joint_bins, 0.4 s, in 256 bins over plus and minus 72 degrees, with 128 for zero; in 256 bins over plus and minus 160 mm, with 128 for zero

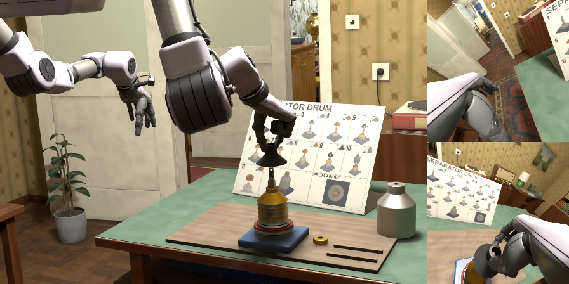R joints -32 18 125 -15 -68 72, 311 -389 246, 14 11 -98, 61 -80 0, 10, tips 14 28 124, 22 61 125, 5 44 63, -12 42 56, -28 39 52. L joints 29 -14 63 164 56 -172, 635 26 224, 0 0 -100, -100 0 0, 96, tips 15 12 123, 26 -105 124, 5 -106 125, -16 -106 122, -40 -102 103. Torso joints 672. Base. Camera -1055 -567 575, 95 22 -22, 21 -98 -6

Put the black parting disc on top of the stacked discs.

128 126 127 127 129 127 0 128 128 128 128 128 128 128 128 128 128 128 128 128 129 127 128 128 128 128 128 128 255 128 128 128 128 128 128 128 128 128 128 128 128 128 128 128 128 128 128 128
